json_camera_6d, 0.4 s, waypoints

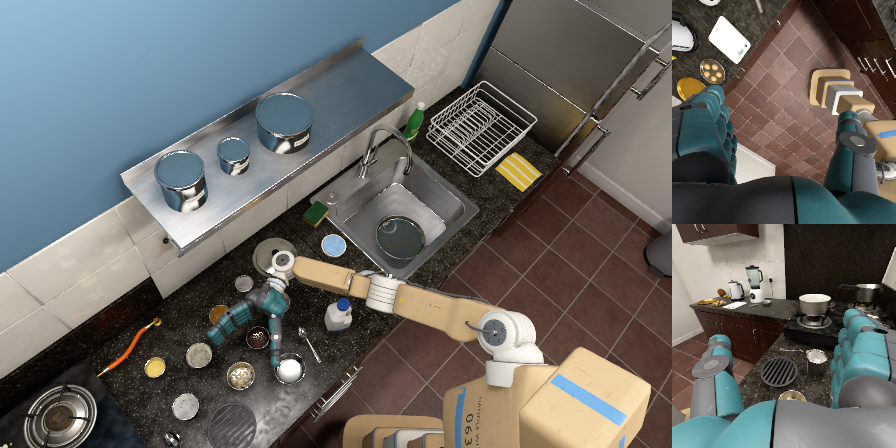R -253 343 1333, -37 81 -45, -93 -34 14, 156, tips 0 -96 181, 43 93 184, 14 93 184, -14 93 184, -43 93 184. L 64 898 509, -12 50 85, 1 -86 51, 156, tips 0 97 180, 43 -93 183, 14 -93 183, -14 -93 183, -43 -93 183. Camera 1616, 12 -50 -85
{"right": {"position": [-0.253, 0.343, 1.333], "rotation": [0.040, -0.470, -0.882, -0.930, -0.341, 0.139], "gripper": 0.156, "thumb": [0.000, -0.096, 0.181], "index": [0.043, 0.093, 0.184], "middle": [0.014, 0.093, 0.184], "ring": [-0.014, 0.093, 0.184], "little": [-0.043, 0.093, 0.184]}, "left": {"position": [0.064, 0.898, 0.509], "rotation": [-0.993, -0.072, -0.096, 0.013, -0.860, 0.510], "gripper": 0.156, "thumb": [0.000, 0.097, 0.180], "index": [0.043, -0.093, 0.183], "middle": [0.014, -0.093, 0.183], "ring": [-0.014, -0.093, 0.183], "little": [-0.043, -0.093, 0.183]}}

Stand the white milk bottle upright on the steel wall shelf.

{"right": {"position": [-0.241, 0.340, 1.342], "rotation": [0.013, -0.447, -0.894, -0.917, -0.362, 0.168], "gripper": 0.145, "thumb": [0.000, -0.085, 0.181], "index": [0.043, 0.082, 0.184], "middle": [0.014, 0.082, 0.184], "ring": [-0.014, 0.082, 0.184], "little": [-0.043, 0.082, 0.184]}, "left": {"position": [0.063, 0.899, 0.509], "rotation": [-0.993, -0.072, -0.094, 0.014, -0.861, 0.509], "gripper": 0.156, "thumb": [0.000, 0.097, 0.180], "index": [0.043, -0.093, 0.183], "middle": [0.014, -0.093, 0.183], "ring": [-0.014, -0.093, 0.183], "little": [-0.043, -0.093, 0.183]}}
